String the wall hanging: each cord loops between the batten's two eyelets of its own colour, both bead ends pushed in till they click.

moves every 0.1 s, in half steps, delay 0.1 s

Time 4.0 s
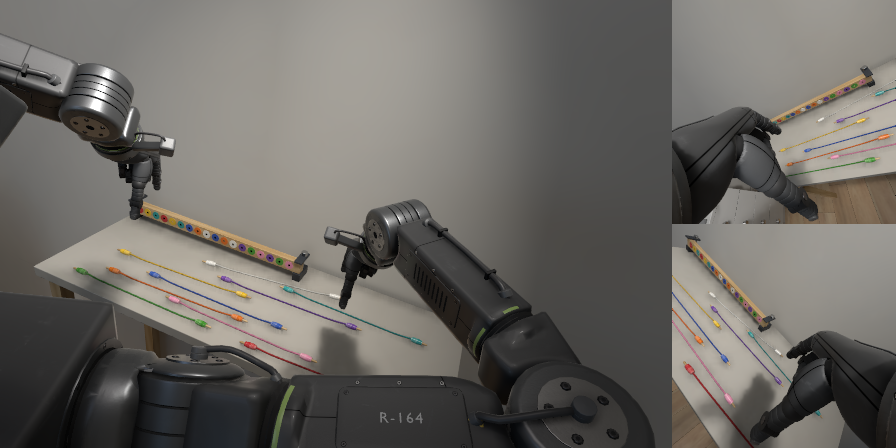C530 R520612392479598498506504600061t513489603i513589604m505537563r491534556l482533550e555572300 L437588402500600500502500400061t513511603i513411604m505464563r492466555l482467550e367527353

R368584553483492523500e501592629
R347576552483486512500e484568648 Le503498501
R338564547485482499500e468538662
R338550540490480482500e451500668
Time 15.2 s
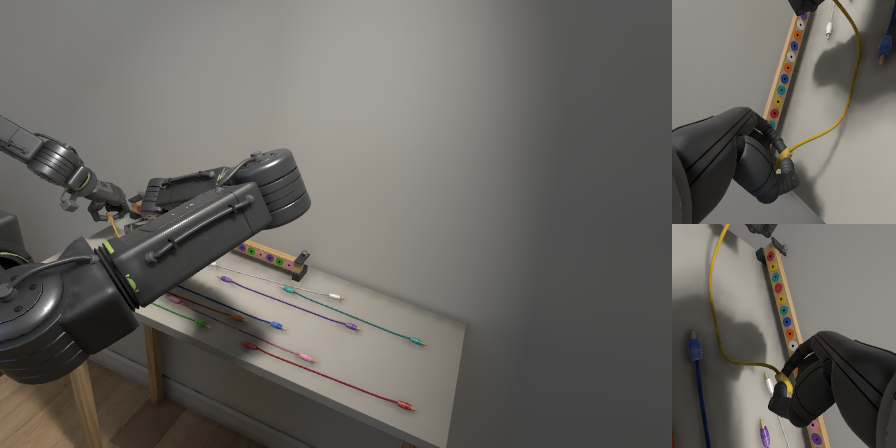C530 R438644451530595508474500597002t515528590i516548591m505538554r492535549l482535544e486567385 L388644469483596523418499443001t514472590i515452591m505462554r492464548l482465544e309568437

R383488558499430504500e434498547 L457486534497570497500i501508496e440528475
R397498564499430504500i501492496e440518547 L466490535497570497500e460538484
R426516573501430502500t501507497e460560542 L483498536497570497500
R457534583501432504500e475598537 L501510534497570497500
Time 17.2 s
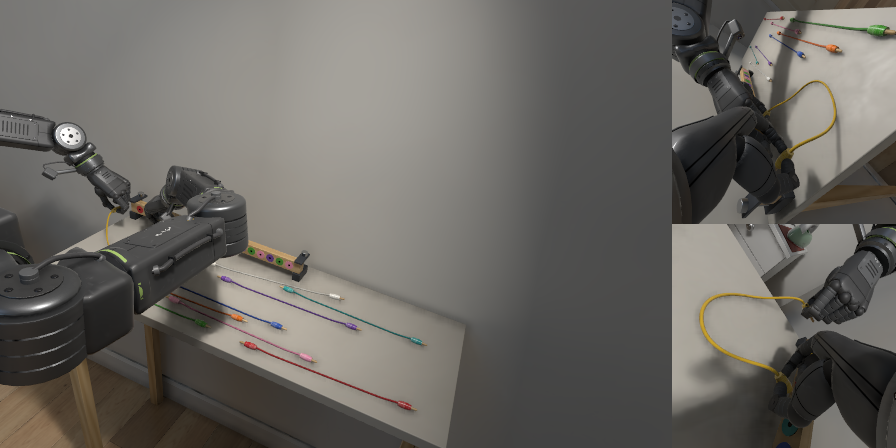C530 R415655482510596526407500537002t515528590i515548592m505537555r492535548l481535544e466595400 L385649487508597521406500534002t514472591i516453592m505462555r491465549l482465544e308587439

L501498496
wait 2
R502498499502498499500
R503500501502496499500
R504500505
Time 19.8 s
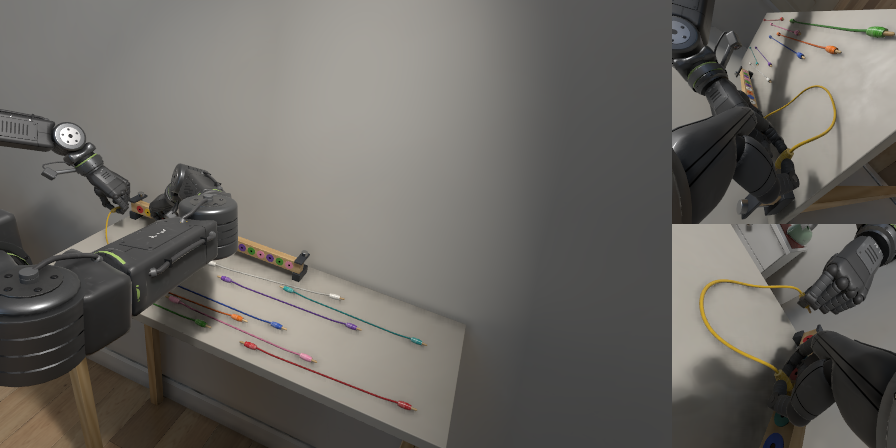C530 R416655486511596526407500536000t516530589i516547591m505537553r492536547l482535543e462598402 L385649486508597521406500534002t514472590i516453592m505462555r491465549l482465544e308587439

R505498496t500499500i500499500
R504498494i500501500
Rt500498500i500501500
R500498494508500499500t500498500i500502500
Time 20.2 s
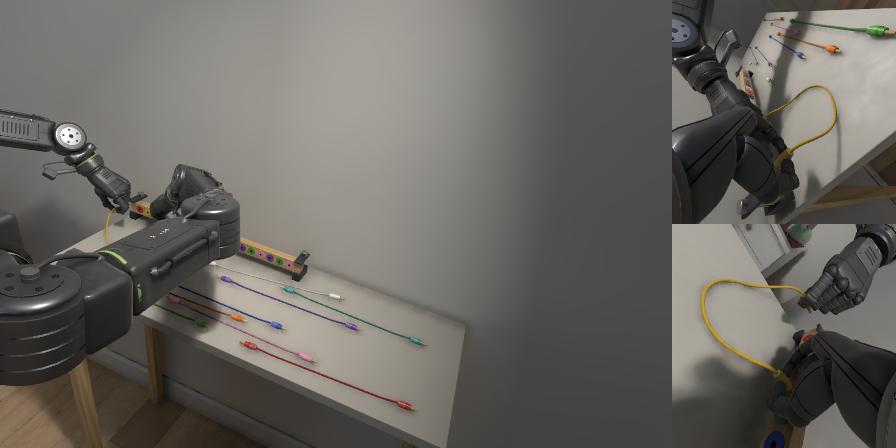C530 R417655486511596527407500536003t516528590i515549592m505537553r492536547l482535543e463597401 L385650486508597521406500534002t514472590i516453592m505462555r491465549l482465544e308587439

R497498491514500497500t500497500i500502500
R494498483521500495500t500497500i500502499e531480487
R491496475524500496500t500499500i500503499m500500501r500500501l500500501e531470491
R490496472526500495500t499501501m500499504l500499503e530464489
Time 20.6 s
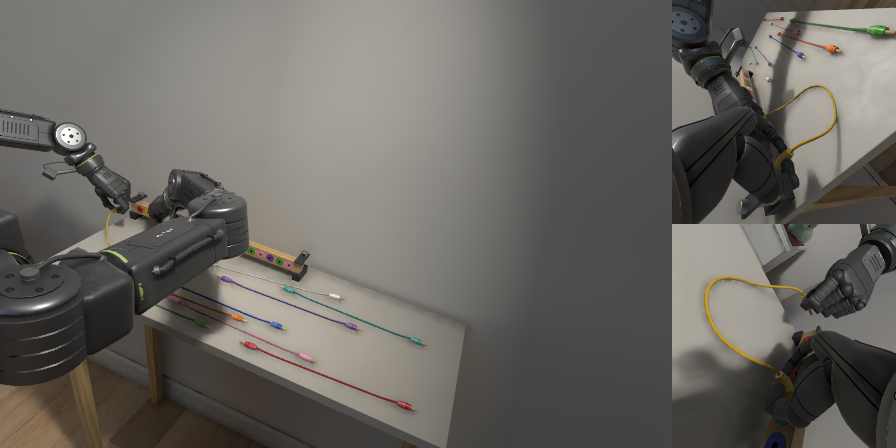C530 R416655485513593535407499537007t516525589i515551591m505537553r492536547l482535543e466596400 L385649486508597521406500534002t514472590i516453592m505462555r491465549l482465544e308587439

R490496472524500496500t498502501i500497501m500499509r500498508l500497507
R493498479516500498500t498504501i500496501
Rt499504500i500495500
Rt500504500i501495500
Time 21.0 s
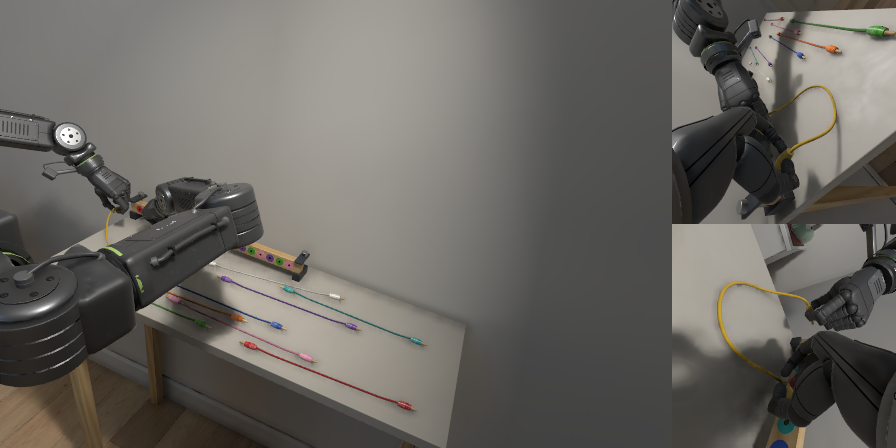C530 R415655482515588546407497536003t514528591i515550592m505536561r492534555l482532550e471589399 L385649486508597521406500534002t514472590i516453592m505462555r491465549l482465544e308587439

Rt500503500i500495500
Rt500503500i500495500
R501498497t500503500i501495499
R503498503t500504500i501495499
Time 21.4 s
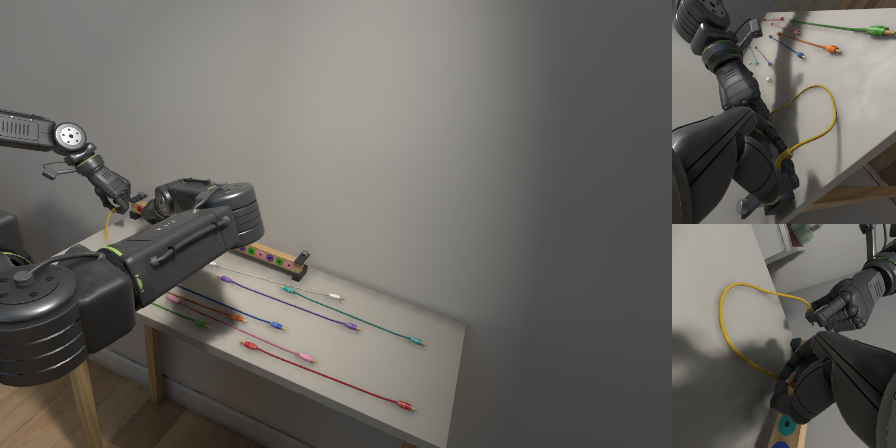C530 R414655482514588546407496536000t514531591i516544592m505536562r492534555l482532550e471589398 L385649486508597521406500534002t514472590i516453592m505462555r491465549l482465544e308587439

R505500509t500504500i501495498
R506500511t500501499i500498498
R508500512t500507496i501492495m500500499r500500499l501501499
R510498516t501513492i503487490m500500497r500500497l501500498
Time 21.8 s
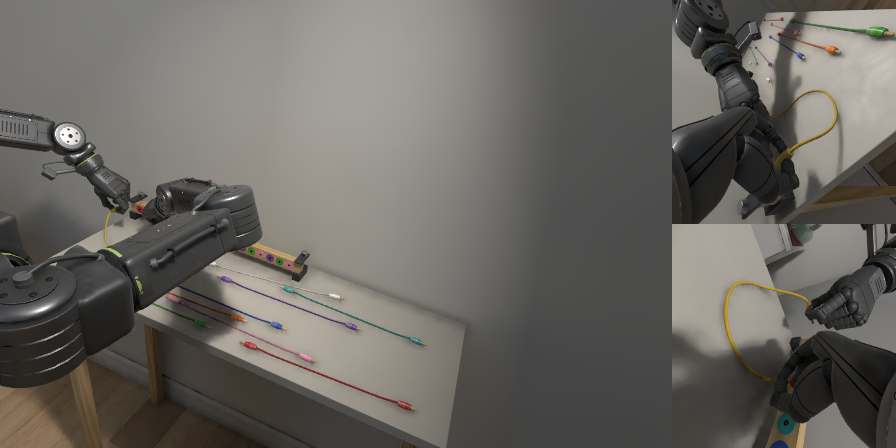C530 R415655483514588546407496536000t515532591i516544592m505536562r492534555l482532550e471590399 L385649486508597521406500534002t514472590i516453592m505462555r491465549l482465544e308587439

R510500518t501517489i503483487
R510500516m500500497l501500498
Ri503484488m500500497r500500498l501500498
Rr500500498
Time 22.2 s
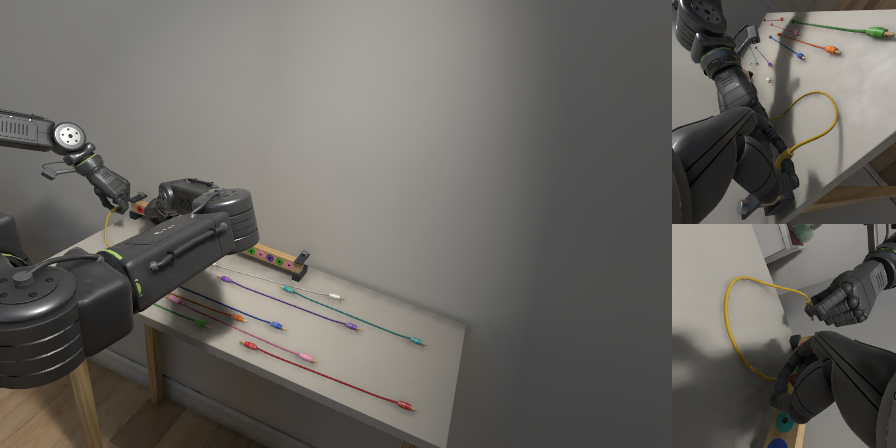C530 R415655484514588546407496536000t516532590i516543592m505537559r492534553l483533548e470592399 L385649486508597521406500534002t514472590i516453592m505462555r491465549l482465544e308587439

Rm500500497r500500498l500500498
Rr500500498l500500498
Rm500500498r500500498l500500498
R506496506t501515492i503486490l500500499
R504496499t500506496i501496495m500500503r500500502l500500501 Lt501496499l500501501
R502494493t499495500i499508499m500500505r499500505l500500503
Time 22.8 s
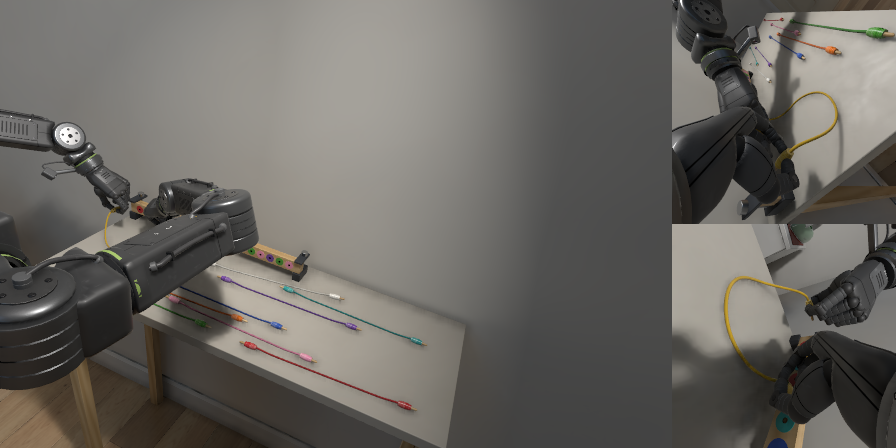C530 R415655484514588546407496536000t516532590i516543592m505537555r492534549l483533545e470592399 L385649486508597521406500534002t514472590i516453592m505462555r491465549l482465544e308587439

R500492489t499491501i498513500m500501506
R503476480t498490502i497513501m500500505e513470495 L509500497
R511454466t499493501i498510501r500500502l500500501 L528504494502502499500
R524444453t499498500i499502500l500500502 L544512497502506499500
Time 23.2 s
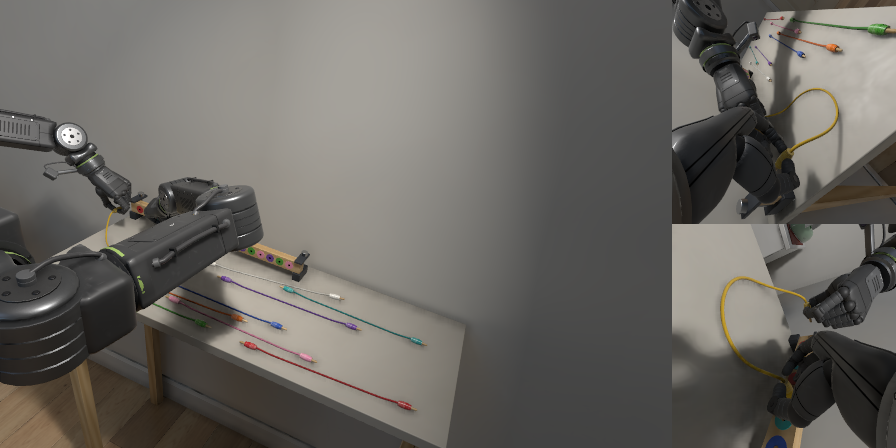C530 R416654483514587546407496536008t515525590i515554591m505537561r491534554l482533548e471590398 L386650487508597521406500534002t515472591i516453592m505462555r491465549l482466545e308587439

R534448441i500499500 L555520506504508499500
R537460438t500501500 L553524513
R535472443 L545522514504506499500
R524482455 L531516510t501495498l501499499
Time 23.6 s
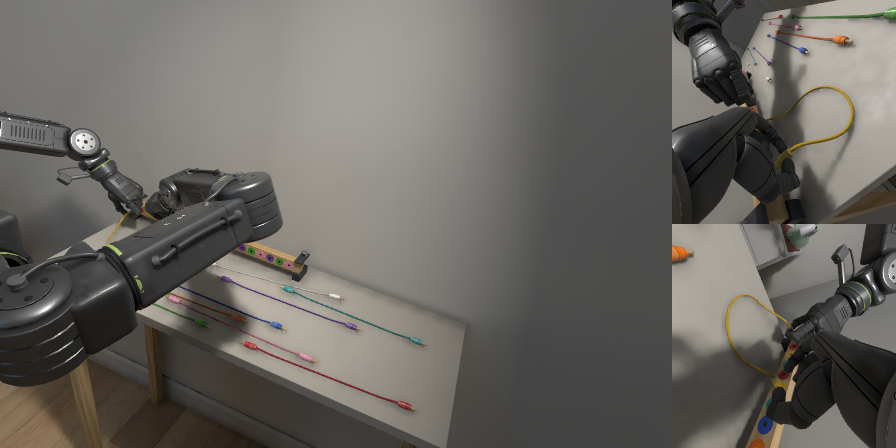C530 R420645475515587547407496536011t514523591i514556591m505536562r492534555l482533550e479581393 L394653488509597522407500537002t515472591i516453592m505462555r491465549l482466545e315589442

Lt502494498i501506497m500500499r500499499l500499499
L506502500t501496499i500504498
hold
L501498497m500500501
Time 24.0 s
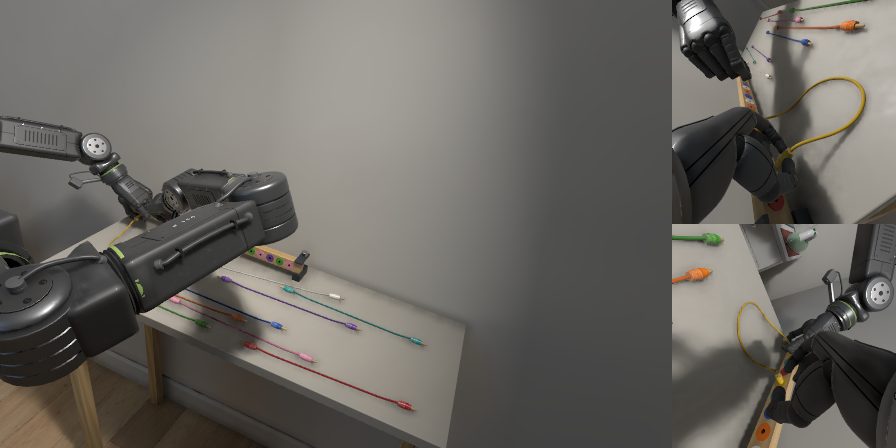C530 R423643470514587546407496536010t514524591i514556591m505536562r492534555l482533550e484578389 L397655489510597523408500539002t515472591i516453592m505462554r491464549l482465544e320592443

Lr500501501l501500501
hold
L502496499497502503500
L503496503493504505500
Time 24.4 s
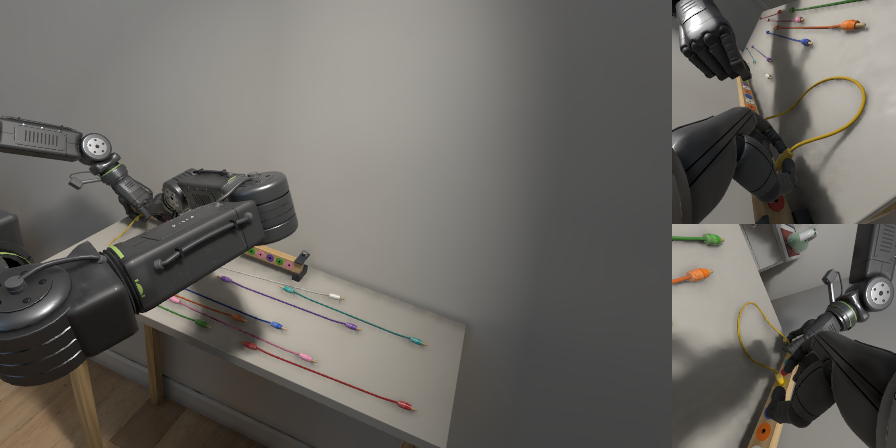C530 R423643470514588546407496536010t514524591i514556591m505536562r492534555l482533550e484578389 L398655489510597523408500539002t515472591i515453592m506463555r491465549l482465545e320591443

L504496505
L504498505e520500503
L504498505e518498504
L504498505
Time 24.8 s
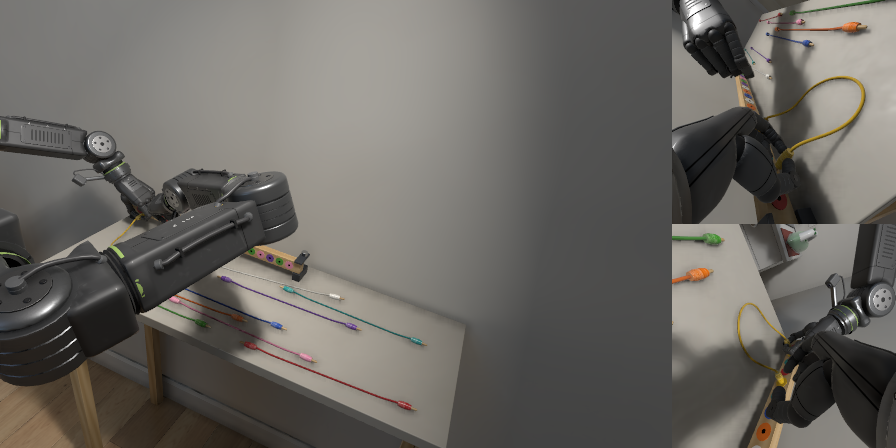C530 R423643470514588546407496536010t514524591i514556591m505536562r492534555l482533550e484579389 L398655490508598520409500540002t515472591i515453592m506463555r491465549l482465545e323592443

L501498504
hold
hold
hold
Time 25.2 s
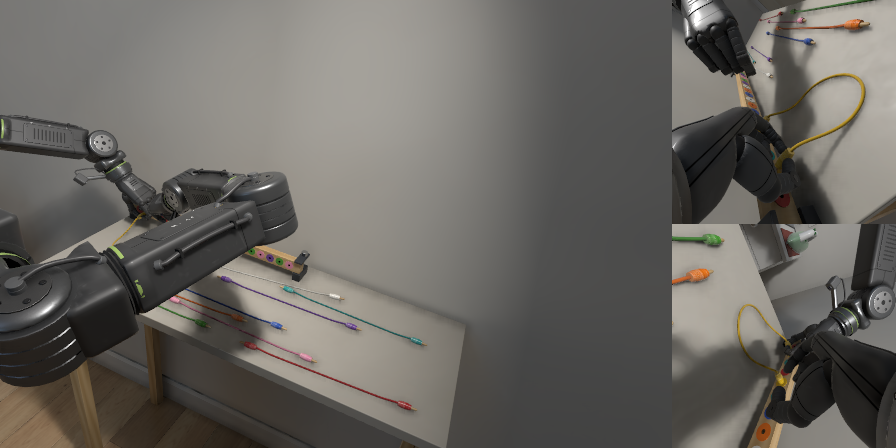C530 R423643470514588546407496536010t514524591i514556591m505536562r492534555l482533550e484579389 L398655491508598520409500540002t515472591i515453592m506463555r491465549l482465545e324591444

L501498502500498500500t500493497i501506497
L501498504t500490495i502509495r500500499l500500499
L502498506500496500500i502509494m500500499r500499498
L502500506500494500500t501489494i502511493m500500498
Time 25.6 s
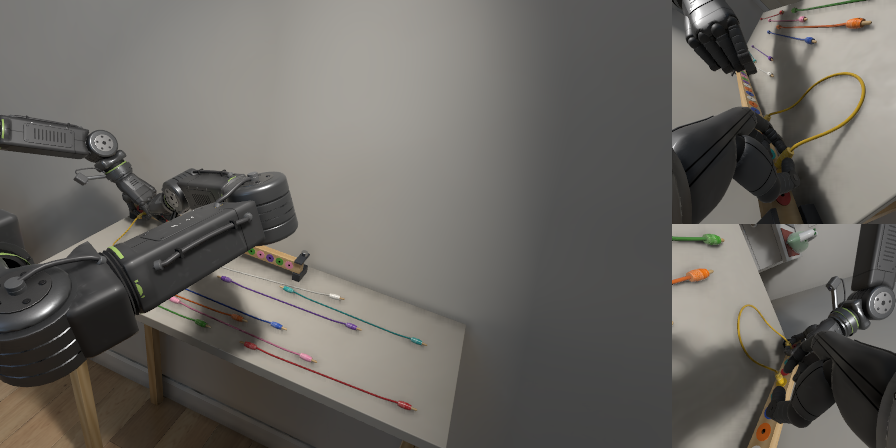C530 R423643470514588546407496536010t514524591i514556591m505536562r492534555l482533550e484579389 L398655492508598520408500540001t515471590i516453592m506462555r491465549l482465544e324591444

L505500507t501487494i502513492l500500499
L505500507t501489495i502512493
L505500507t501488494i502513492r500500499
R501500497 L503498508t501486493i503514490
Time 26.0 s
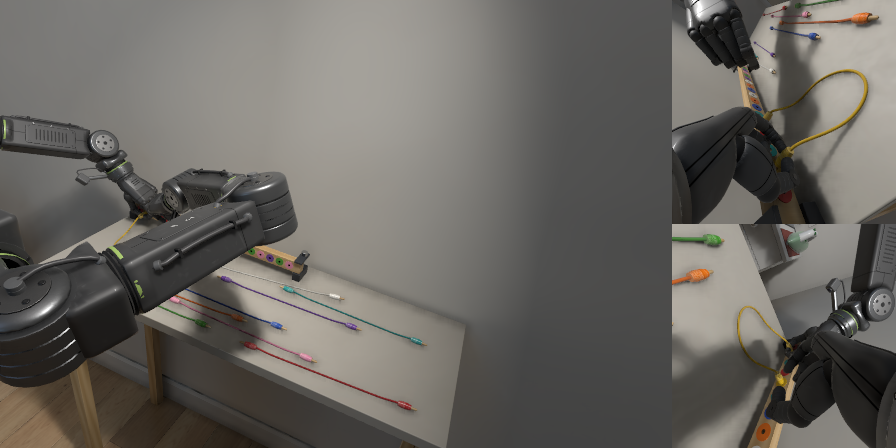C530 R423643470514587546407496536010t514524591i514556591m505536562r492534555l482533550e484579389 L399655493508598520407500538001t515471590i515453592m506463553r491464548l482465543e325592444

Lt501484492i503516489
L500498506502498499500t501482490i504517487
Lt502481489i504519485
hold
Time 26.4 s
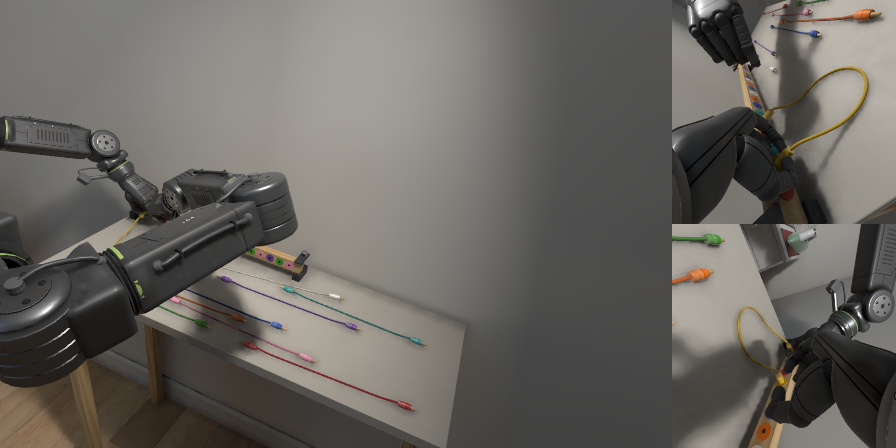C530 R423643470514588546407496536010t514524591i514556591m505536562r492534555l482533550e484579389 L399655494508598520407500537000t515470590i516453592m506463553r492464547l481465543e326592444

L500498500500500500500
Li504519485
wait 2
L501496502
L501496504
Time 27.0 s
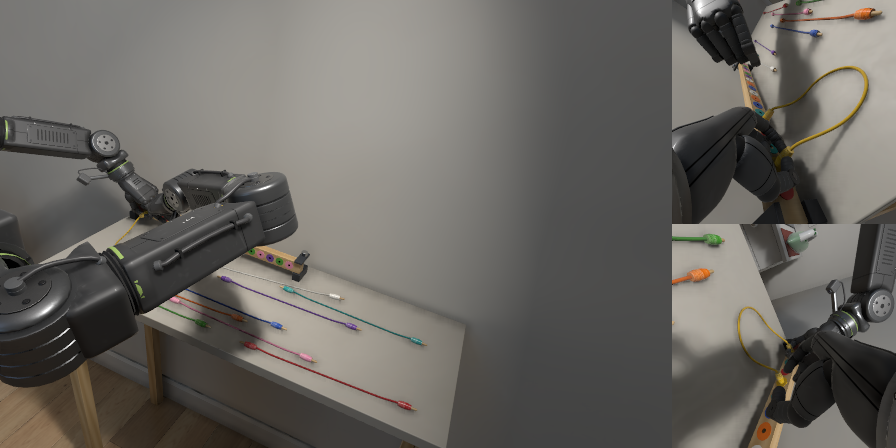C530 R424643470514588546407496536010t514524591i514556591m505536562r492534555l482533550e484579389 L399655494508598520407500537000t515470590i516453591m506463553r492464547l481465543e326592444

L502496506
hold
hold
hold
L499496503t501486492i503515489
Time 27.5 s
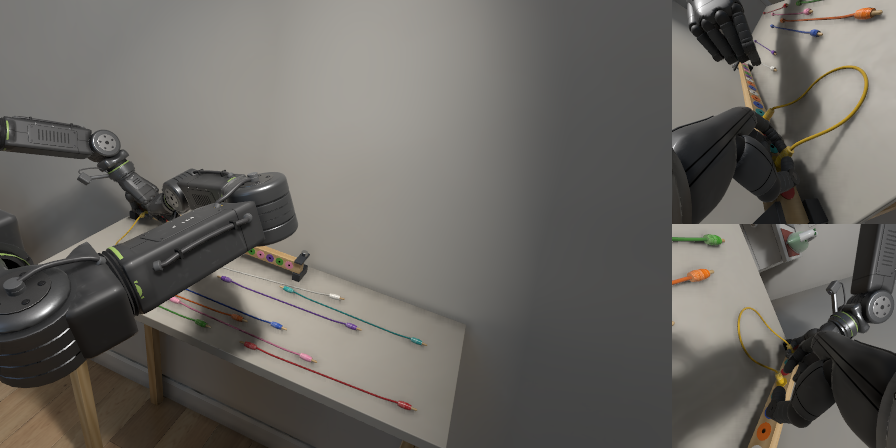C530 R423643470514587546407496536010t514524591i514556591m505536562r492534555l482533550e484579389 L399655494508598520407500537000t516470590i516453591m506463553r492464547l481465543e327592444

L497496499t500495498i501506497
Lt500501500i500499500
Lt500501500
L498494494t500502500i500499500
R502498495500502500500 L495488487t500502500i500498500
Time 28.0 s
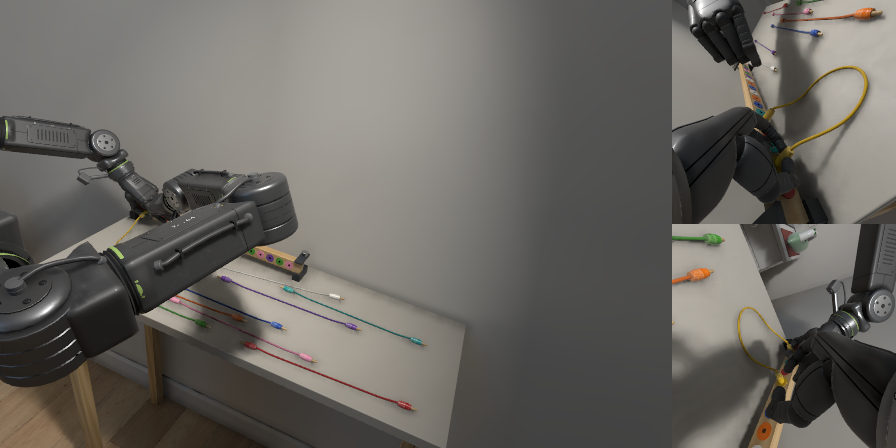C530 R424643470514588546407496536010t514524591i514556591m505536562r492534555l482533550e484579389 L399655494508598520407500537002t516472590i516451592m506463553r492464547l481465543e326592444

R514498485498516501500 L492476477500494500500t499506500i499494499m500500501r500501501l500500501
R527498474496532499500 L488466466500488500500t499505500i499493499m500501505r500502503l500501503
R544498461494548500500 L485462459503470501500t499502500i499496499m500501506r500501505e447448487
R556498455494560502500 L486464454504454501500m500501506r500501504l501501504e445434483
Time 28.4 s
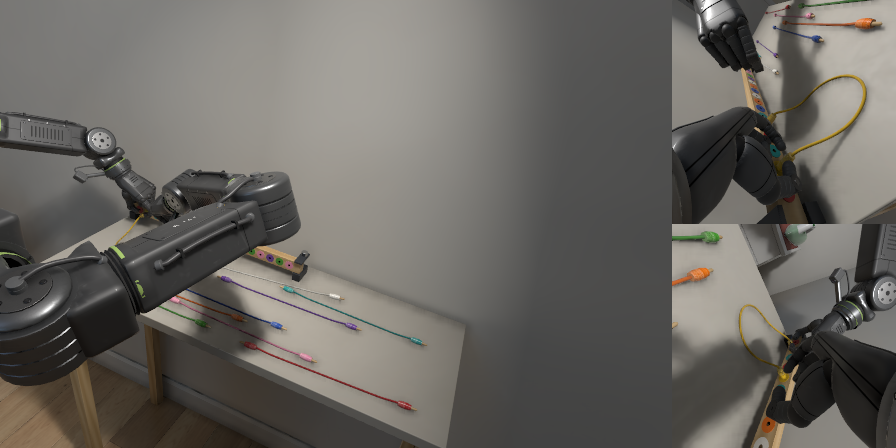C530 R426643468518588544410497543010t514524591i514556591m505536562r492534555l482533550e485578388 L398652491507598521406500534010t515476590i515446591m506463555r492465548l481466544e322589443

R560498453495562504500 L487472456504438499500m500500504l501501503e458424483
R561498455495562504500 L488480460504432499500m500500503r500500502l501501503e472424482
R557498457495558504500 L489486464504428499500i500500501r500500502e486436486
R555498457497554503500 L491490463504428499500e488466489
